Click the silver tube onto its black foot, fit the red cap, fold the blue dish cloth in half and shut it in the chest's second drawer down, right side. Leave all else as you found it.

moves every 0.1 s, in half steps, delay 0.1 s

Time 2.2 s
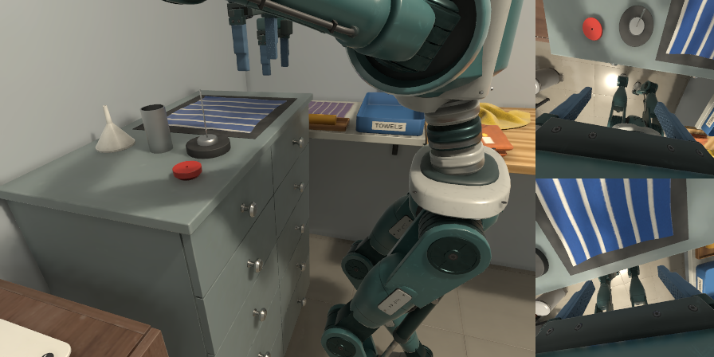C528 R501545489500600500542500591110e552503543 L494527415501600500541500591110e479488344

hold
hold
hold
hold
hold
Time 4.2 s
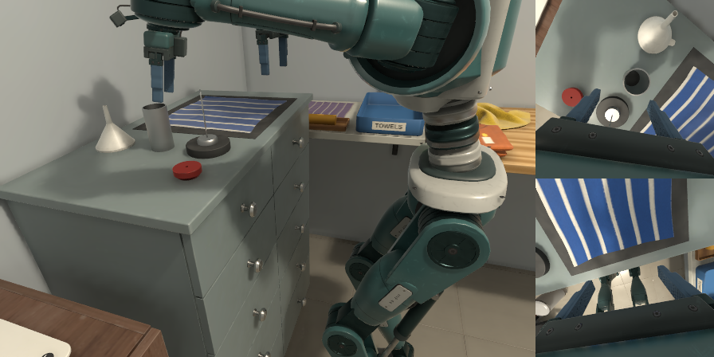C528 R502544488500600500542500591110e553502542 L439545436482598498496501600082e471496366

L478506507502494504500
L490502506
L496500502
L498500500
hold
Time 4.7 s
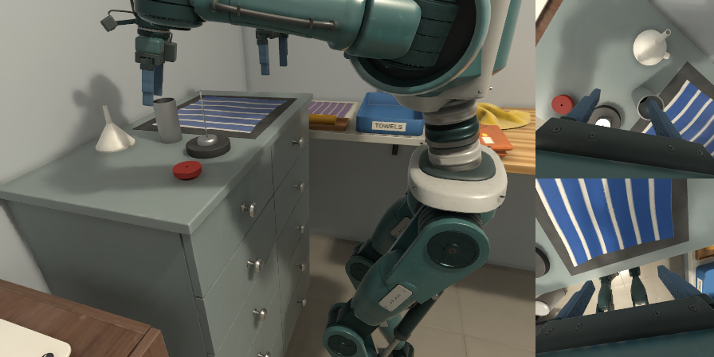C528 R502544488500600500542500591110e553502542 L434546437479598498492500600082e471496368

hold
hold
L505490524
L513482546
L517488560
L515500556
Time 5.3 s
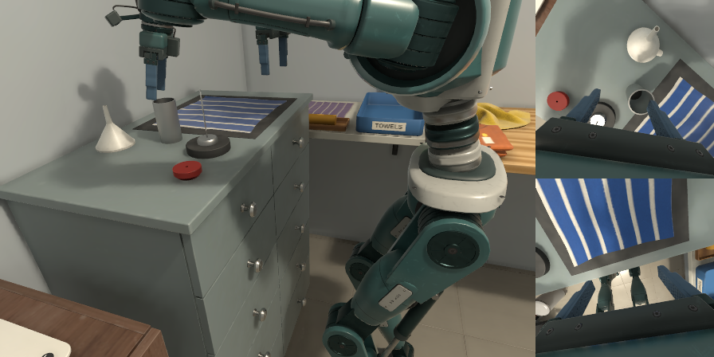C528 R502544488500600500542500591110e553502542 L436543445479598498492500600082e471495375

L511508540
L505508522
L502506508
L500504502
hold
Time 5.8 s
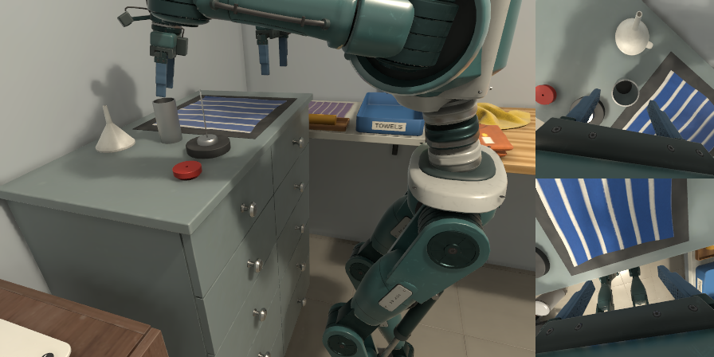C528 R502544488500600500542500591110e553502542 L438545451480598498492500600082e471496381

L500502500
hold
hold
L498512500
L494528500
L492542500e498514500
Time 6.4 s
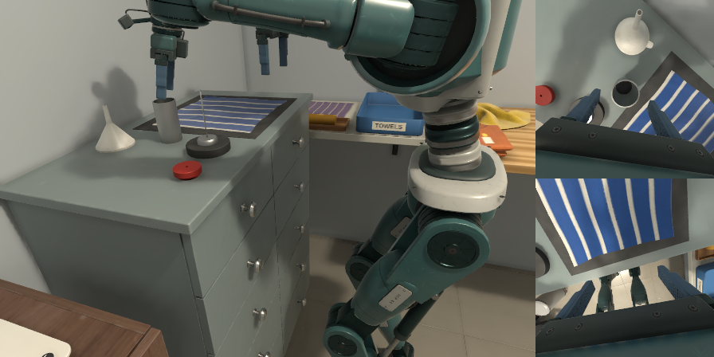C528 R502544488500600500542500591110e553502542 L437548451480598498492500600082e471498381

L490548498e498514498
L490552498
L488552498
L490542500
L494530500
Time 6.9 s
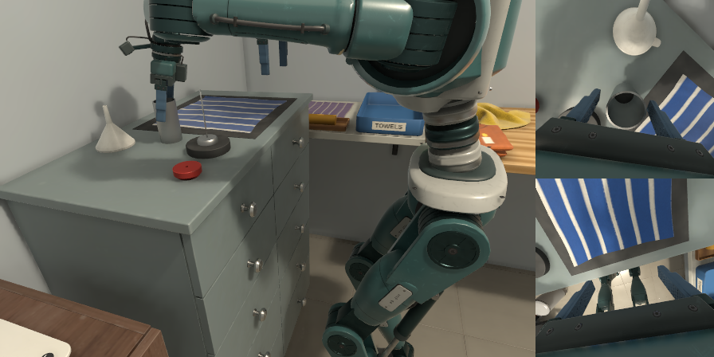C528 R502544488500600500542500591110e553503542 L434561451480598498492500600082e470503381

L498514500
hold
hold
L500500500500500500460
L500500500500500500460
L500500500500500500460
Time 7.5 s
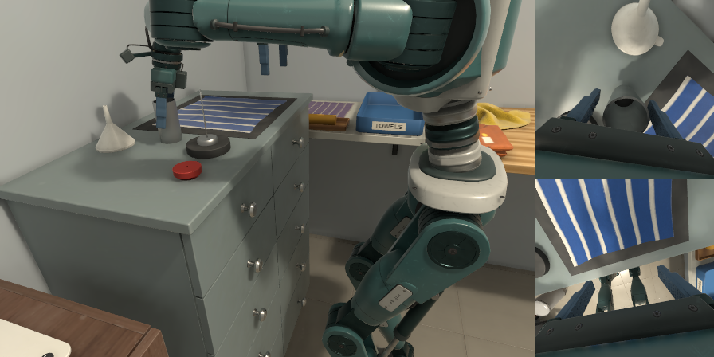C528 R502544488500600500542500591110e553503542 L434563451480598498492500600076e470504381

L500500500500500500460
L500500500500500500460
L500500500500500500460
L500496500500500500490
L500478500500500500490
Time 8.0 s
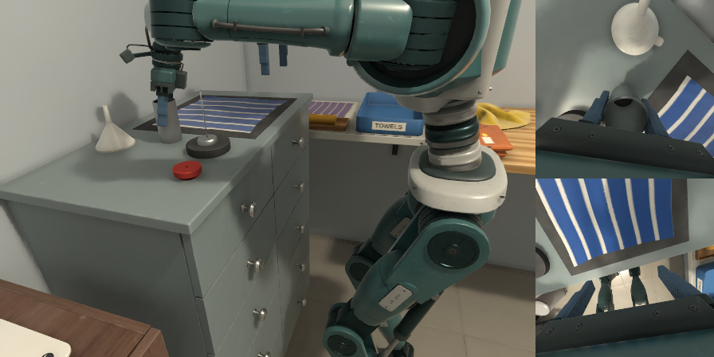C528 R502544488500600500542500591110e553503542 L434563451480598498492500600053e470504381

L500454500500500502490
L500428500
L500408500500500500500
L504398496e510448502
L512400490e512446494
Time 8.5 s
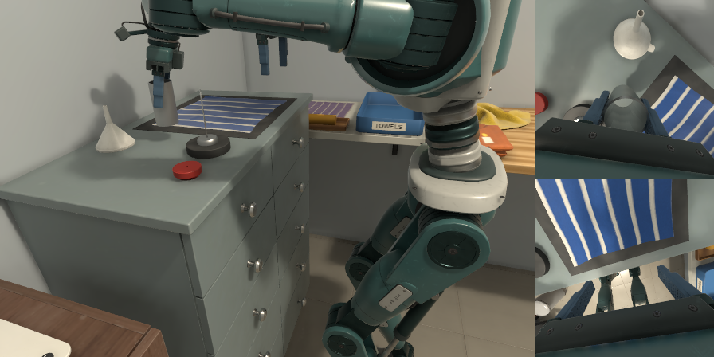C528 R502544488500600500542500591110e553503542 L434546450479598499492500600053e471495381

L533410477500504500500
L553428461500510500500
L567448448500514498500
L575464442500516498500
L579478440498516498500e510490426
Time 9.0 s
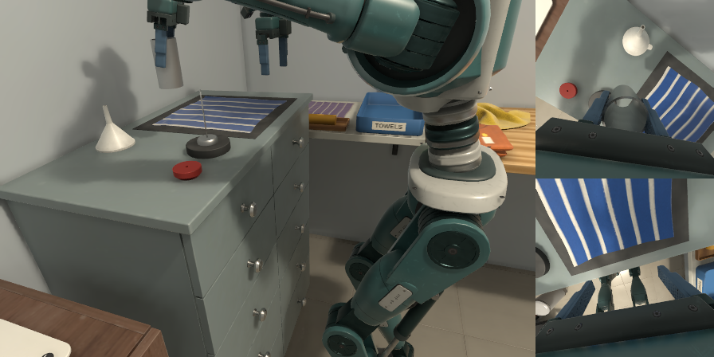C528 R502544488500600500542500591110e553503542 L446527441479598501500500600053e474487367

L575494444498516498500e512494432
L551538461500510498500e503516450
L524580483500504498500e495534472
L508602494e490542488
L502596498e490540494
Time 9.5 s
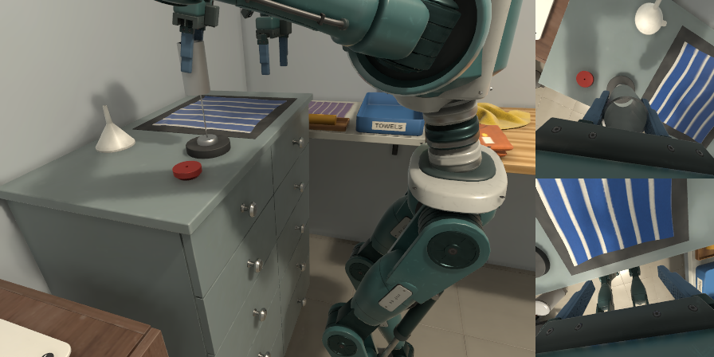C528 R502544488500600500542500591110e553503542 L460535431479598502510500600053e474492356

L502572500e492532498
L502550500e496520498
L500530500
L500516500
L500506500
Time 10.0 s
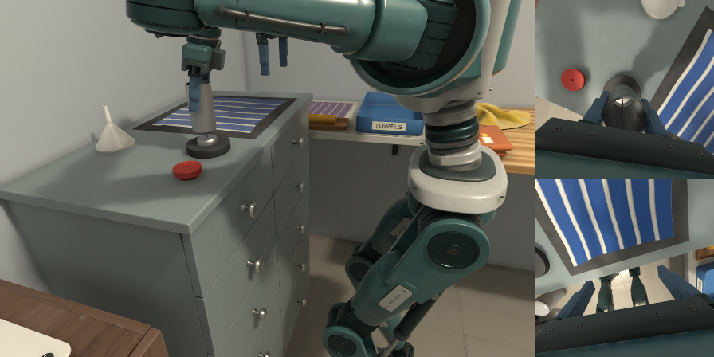C528 R502544488500600500542500591110e553503542 L460550431479598502509500600053e473497356

L500504500
hold
hold
hold
L504512498
L506524496
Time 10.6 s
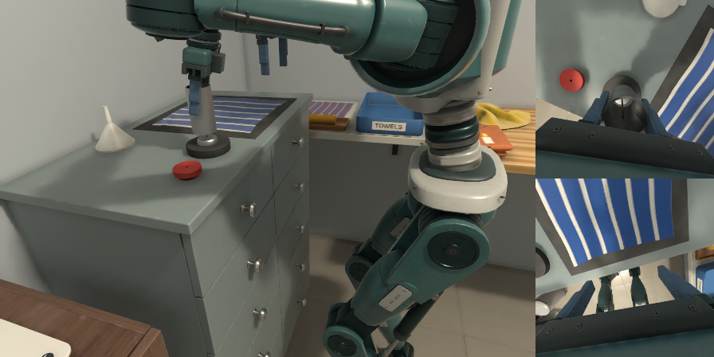C528 R502544488500600500542500591110e553503542 L460551431479598502509500600053e473498356

L506532496
L502530498
L500532500
L500530500
L500532500
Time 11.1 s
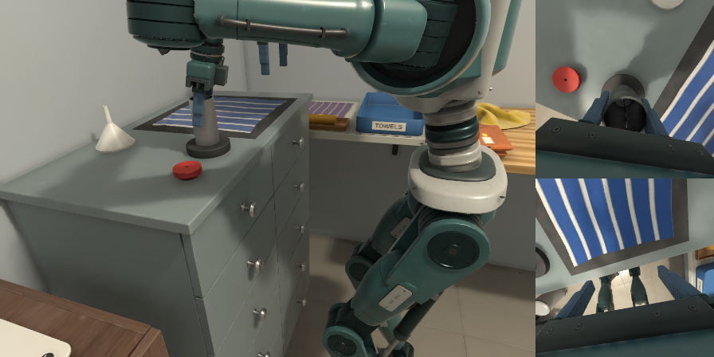C528 R502544488500600500542500591110e553503542 L460558431478598502509500600053e472501355

hold
L502520500
L502508500
L502498500
L502490500
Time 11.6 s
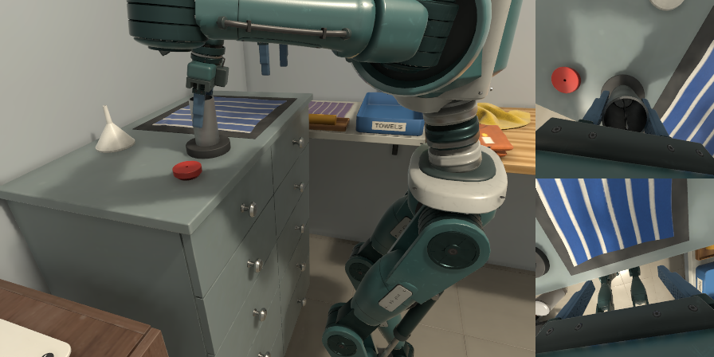C528 R502545488500600500542500591110e553503542 L460558431478597502509500600053e472501355

L502488500
L502486500
hold
hold
hold
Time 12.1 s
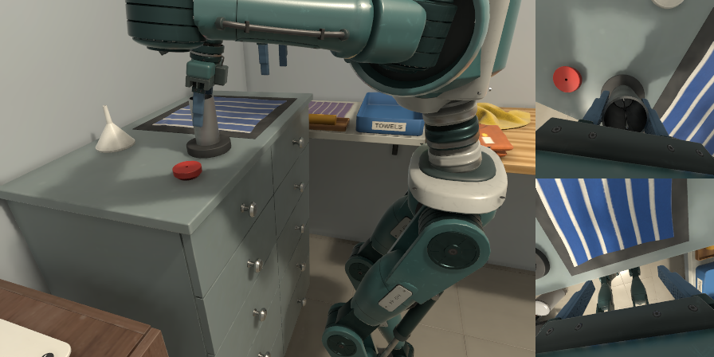C528 R502544488500600500542500591110e553503542 L460557431479598502509500600053e472501355

hold
hold
L502498500
L502506500
L502506500
hold
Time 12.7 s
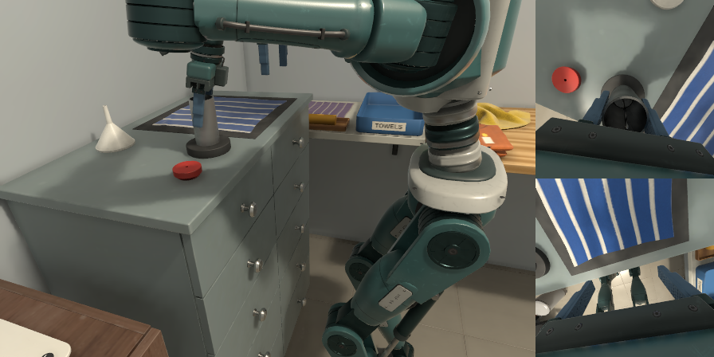C528 R502544488500600500542500591110e553503542 L460558431478598502509500600053e472501355

hold
L500502500500502498529
hold
L500502500498500498500
hold
hold
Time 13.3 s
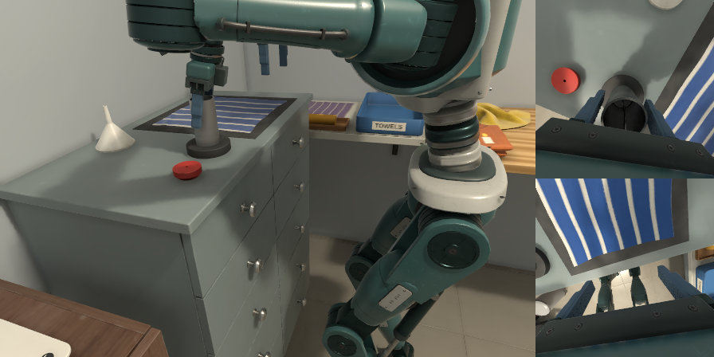C528 R502544488500600500542500591110e553503542 L460558431479598502510500600076e472501355

hold
L502498500
L504480500
L504456500e504476498
L506434498e508462498
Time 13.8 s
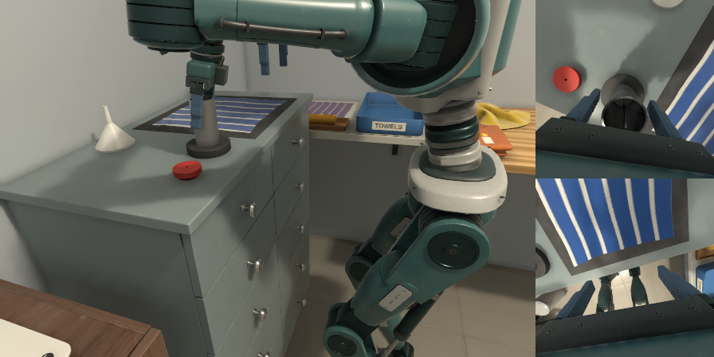C528 R502544488500600500542500591110e553503542 L461555431479598502510500600082e473499355

L508420500
L508430500
L504450500
L502474500
hold
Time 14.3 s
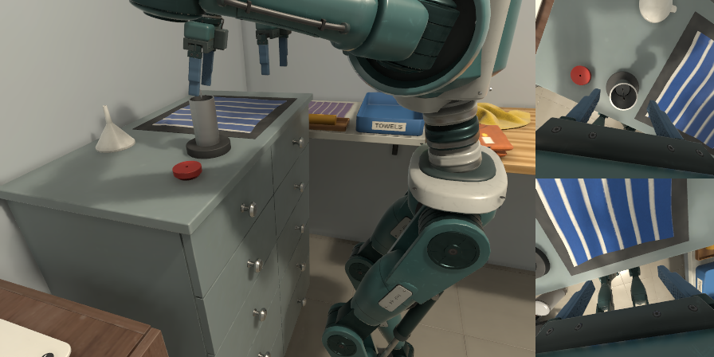C528 R502544488500600500542500591110e553503542 L463539431479598502510500600082e474492356

hold
hold
L496488482
L495478466500504500500
L495480458500516500500
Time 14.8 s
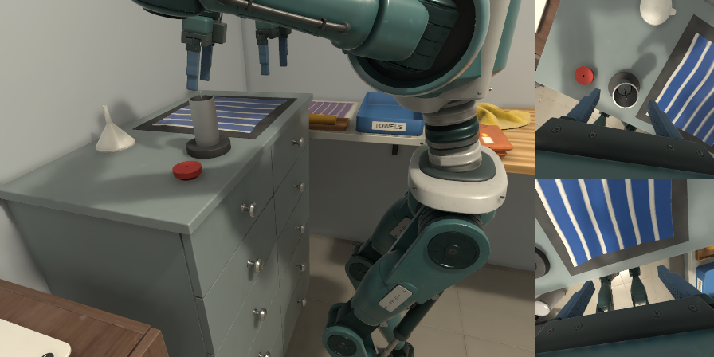C528 R502544488500600500542500591110e553503542 L462536427479598502511500599082e475492352

L495490458500528500500
L493496454500532500500
L493500450500534498500
L493500446500534498500
L493502442500534500500
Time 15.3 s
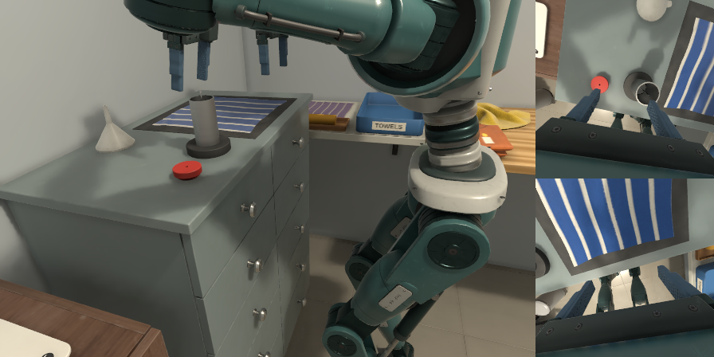C528 R502544488500600500542500591110e553503542 L461535414481598509539499592082e480496337

L493510446498534500500
L495516450498534500500
L495528454500530500500
L495542458500524500500
L497566466498514500500e525524465
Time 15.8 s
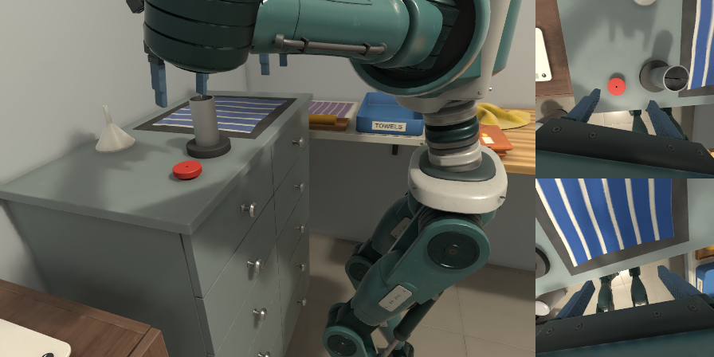C528 R502544488500600500542500591110e553503542 L459541401484598514563500578082e488503324

L499582476e521524470
L498576486500500500500e514518480
L500560494e506514492
L500540500
L500524500
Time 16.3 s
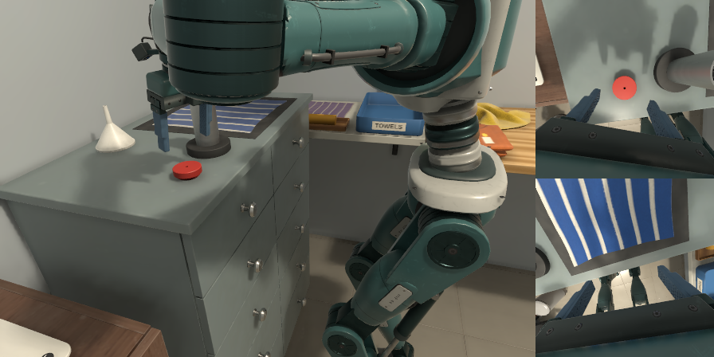C528 R502544488500600500542500591110e553503542 L459558398484598513565500576082e491508320

L500512500
hold
hold
hold
L498514502
L496530504
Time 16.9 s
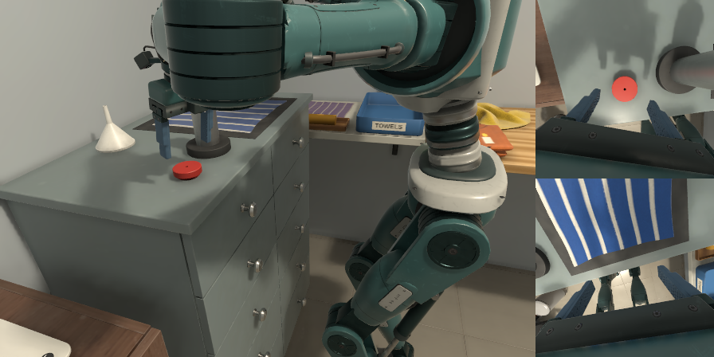C528 R502544488500600500542500591110e553503542 L459560398484598513565500576082e491508320

L494544506
L492550506
L492544504
L494530504
L498516502500502500500
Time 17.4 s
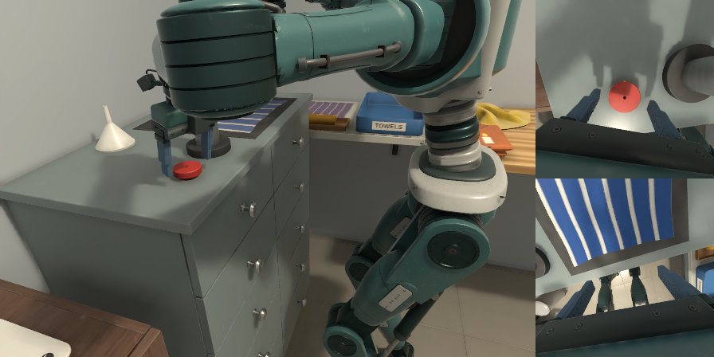C528 R502544488500600500542500591110e553503542 L457571399484598513564500576082e489511322

L500506500
hold
hold
L500500500500500500460
L500500500500500500460
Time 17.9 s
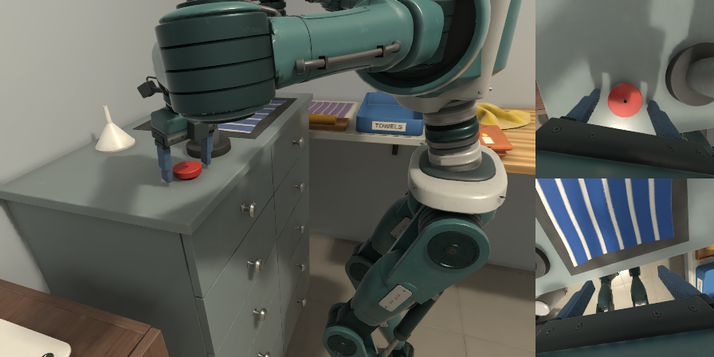C528 R502544488500600500542500591110e553503542 L456572399484598513565500576080e489511322

L500500500500500500460
L500500500500500500460
L500500500500500500460
L500500500500500500490
L500496500500500500490
L500478500500500500490
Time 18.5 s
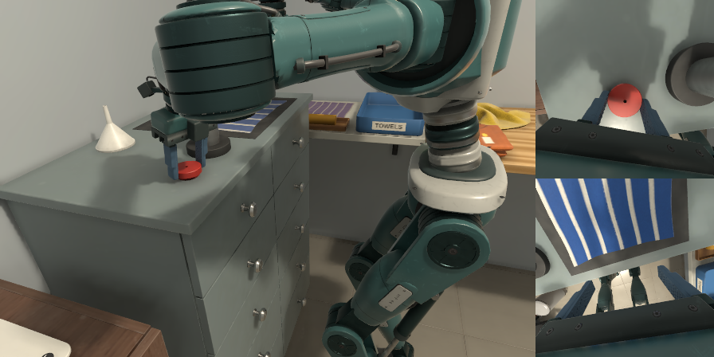C528 R502544488500600500542500591110e553503542 L456572399484598513565500576055e489511322

L500454500
L500428502
L500408506500498500500
L501404522e486468520
L505408540500496500500e475458535
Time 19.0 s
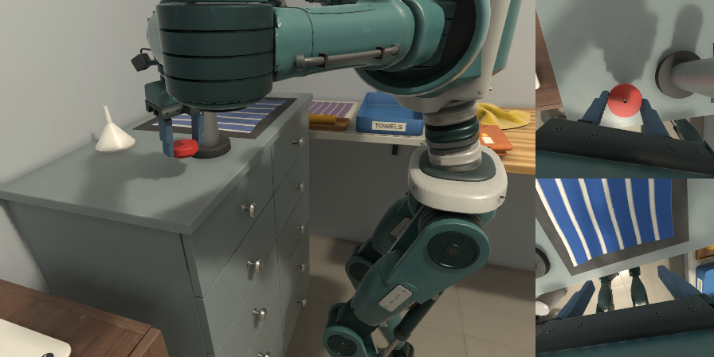C528 R502544488500600500542500591110e553503542 L457555400484598514565500576055e488506323

L509418560500490500500
L512428572500486500500
L514436580500486500500
L516440582500486500500
L516450582500486500500
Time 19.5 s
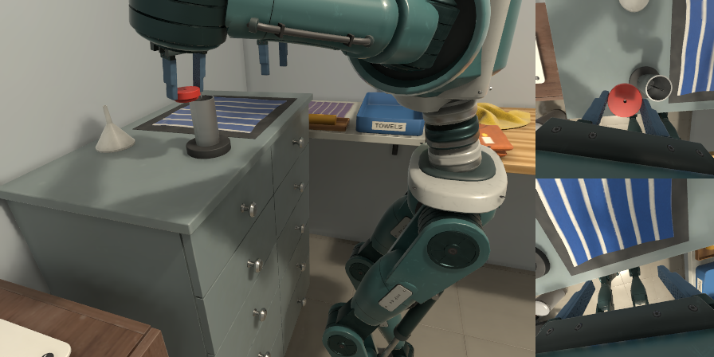C528 R502544488500600500542500591110e553502542 L460535418483598512557500582055e478495341

L514464576500488502500
L507492548502492502500
L502516518e498496514
L500522502
L500512500
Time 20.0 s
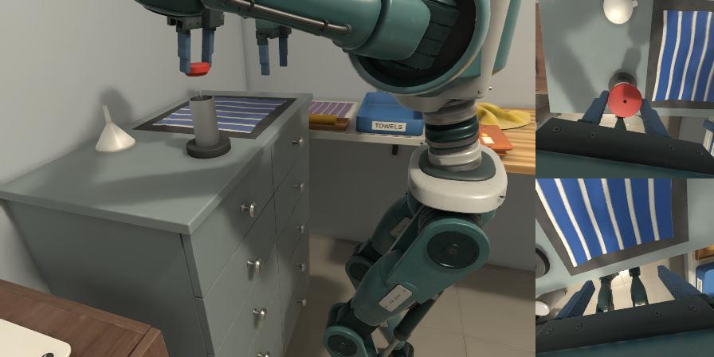C528 R502544488500600500542500591110e553503542 L462531431482598511551500586055e475491352

L500506500
hold
hold
hold
L502506500
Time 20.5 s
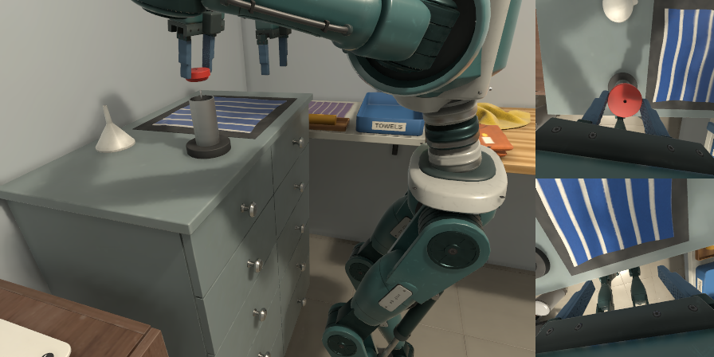C528 R502544488500600500542500591110e553503542 L462532431482598511551500586055e475492351

L504512498
L504518498
L502520498
L502524498
L500524498
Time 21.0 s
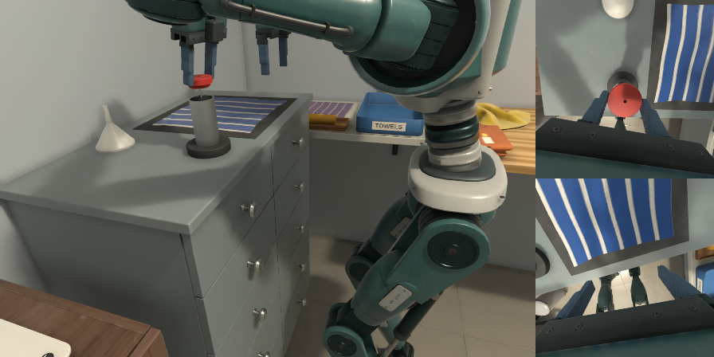C528 R502544488500600500542500591110e553503542 L463537430482598511551500586055e475494351

L500524500
L500524500
L500524500
L500522500
L500518500
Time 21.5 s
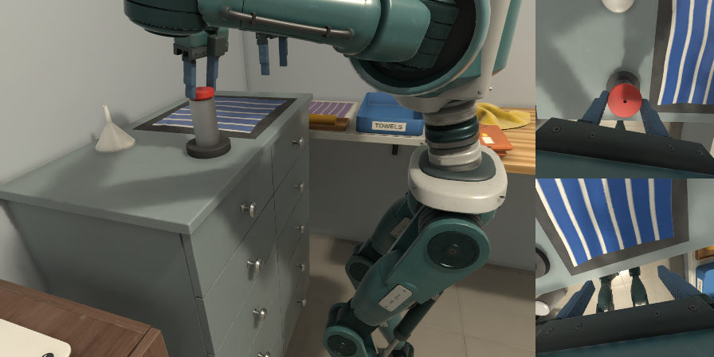C528 R502544488500600500542500591110e553503542 L463544430482598511550500586055e474497350

L500512500
L500512500
hold
hold
L500512500498500498527
hold
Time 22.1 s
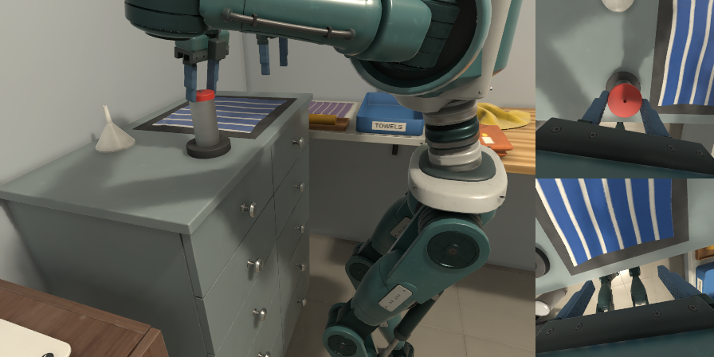C528 R502544488500600500542500591110e553503542 L463544430481598511550500586056e474497350

hold
hold
hold
hold
L500484500
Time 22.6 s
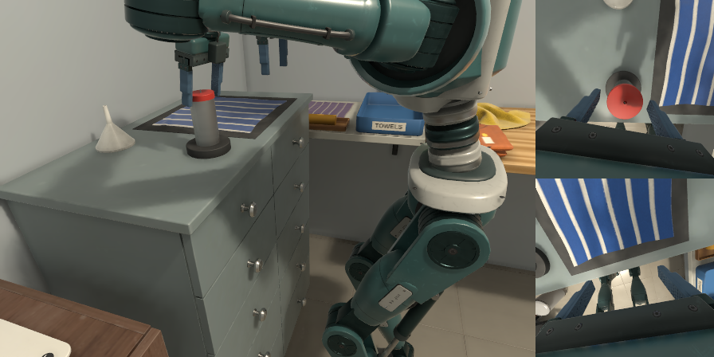C528 R502544488500600500542500591110e553503542 L463546430482598510550500586082e474498350

L500460500
L500440500
L500436500e506470504
L500450500e506472504
L500476500
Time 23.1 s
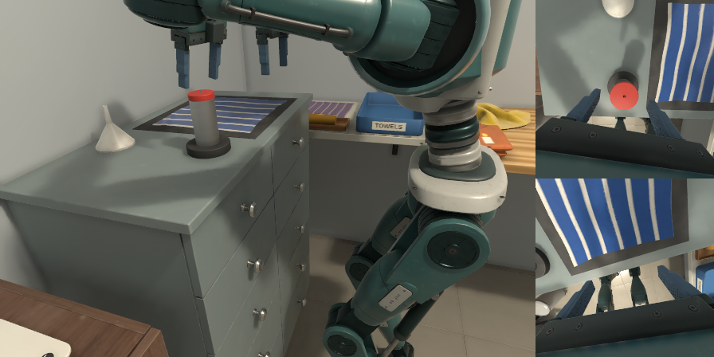C528 R502544488500600500542500591110e553502542 L463533430482598511551500586082e475492351

hold
hold
hold
R494504508500508500460 L498506510498508500460
R488508518500518500460 L497510522498518498460
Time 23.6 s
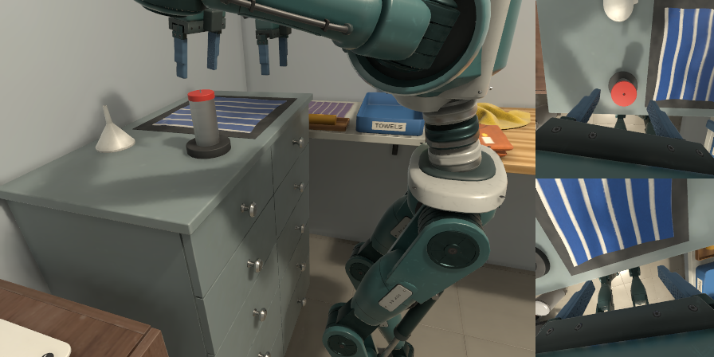C528 R501545489500600500544500590108e553503542 L462532431482598510553500585078e475491352

R481512528500528500460 L495516534496528498460
R479514534500534500460 L493518540494534498467
R477516535500536500460 L493520542494536500500
R477516533500536500460 L495518542494536498500
R477514533500536500464 L495518542494536498500
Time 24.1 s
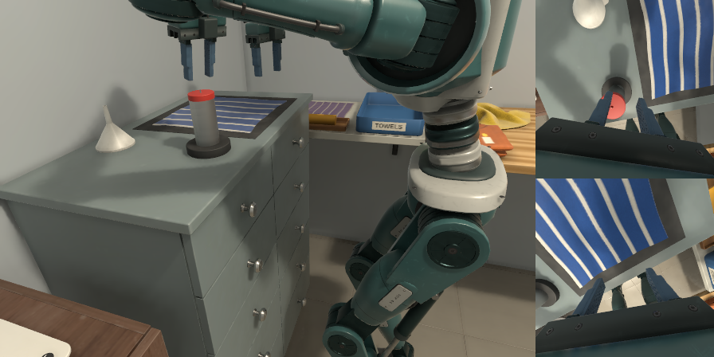C528 R496548497500600500568500573063e554505543 L461536441487599510575503566036e472494362

R477514533500536500500 L493518542494536498500
R477514533500536500500 L493518540494536500500
R477514533500536500500 L493518540496536500500
R477514533500536500500 L493518540496536498500
R477516533500536500500 L493518542494536498500e501502544
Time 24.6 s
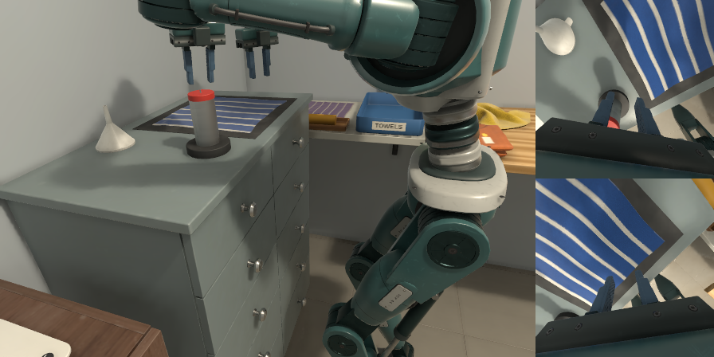C528 R490552506501600500589499546036e554506544 L459541452493599509593503537036e471497374

R477516533500536502500 L495520542494536500500
R477514535500536502500 L493518540494536500500
R475514535500536500500 L493518540494536498500
R475514533500536500500 L493518538494536498500
R477516533500536500500 L493518536494536498500
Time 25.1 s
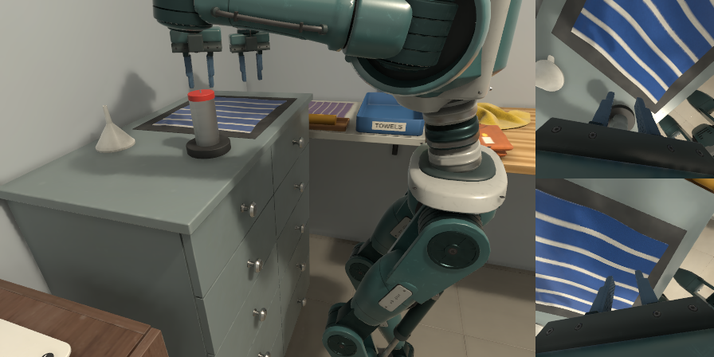C528 R483556515500600500599500514036e553508543 L457546463497600505600503503036e472499387

R479516534500536500500 L495518534494536500500
R477514533502536500500 L495516532494536500500
R475514533502536500500 L495520528494534500500
R475514533500536500500 L493524530496532498500
R477514533500534500500 L493532532496526498500
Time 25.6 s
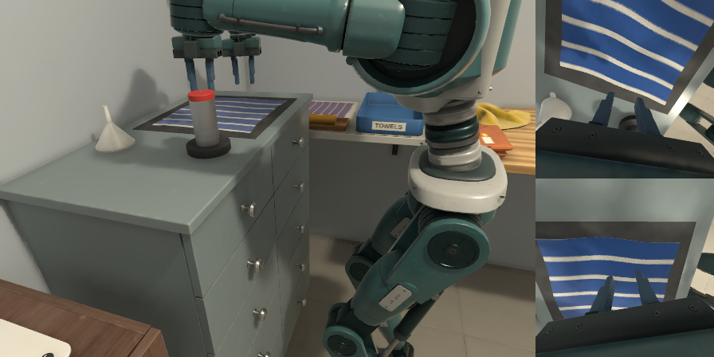C528 R477560525501600500598499480036e550510542 L456552471500600501596500471036e474502399

R481512528500528502500 L495540528498516500500
R488510520500520502500 L496542520
R494504510500512500500 L496528508
L500510502
hold
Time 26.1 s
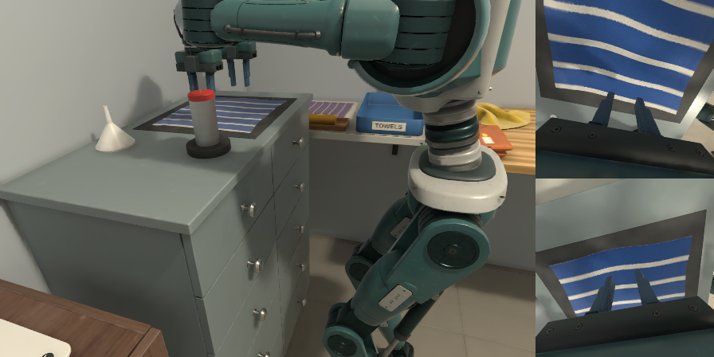C528 R474562529500600500594500465036e549511540 L455560476500600500594500465036e476507404

hold
R502526504 L498530502e500508504
R504554506 L498560504e500526506
R504560504 L498570504e500534508
R502548502 L498556502e500526502
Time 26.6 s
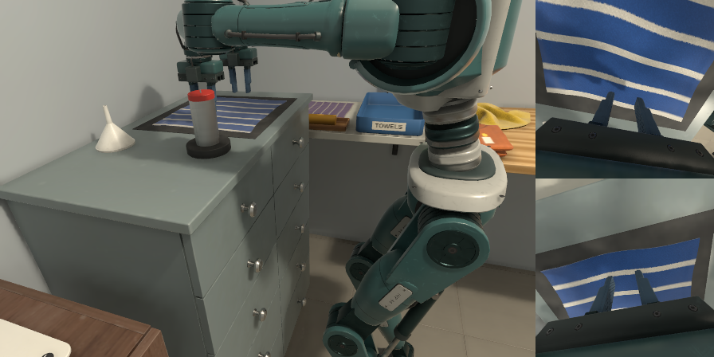C528 R475570530500600500594500465036e550514541 L455569476500600500594500465036e476511405

R500534500 L500538498
R500520500 L502522500
R500512498 L500512500
R500510500 L500514500
R500510500 L500516500
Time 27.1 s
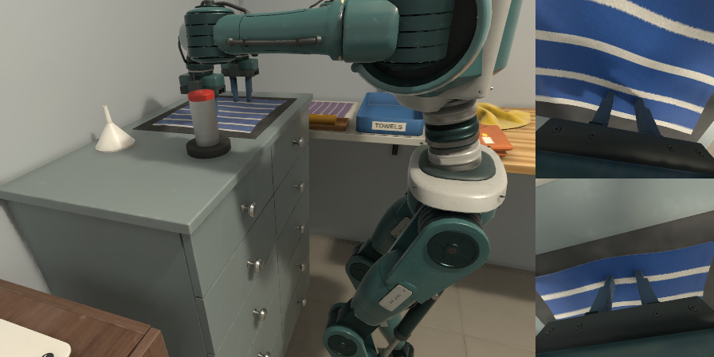C528 R475575530500600500594500465036e549517541 L455574476500600501594500465036e476513405

hold
hold
R500510498500500500490 L500512502498500502490
R498510498500500500490 L500510504498500502490
R498510498498500500490 L498510504500500502490
R496510500498500500490 L494508504502500502490
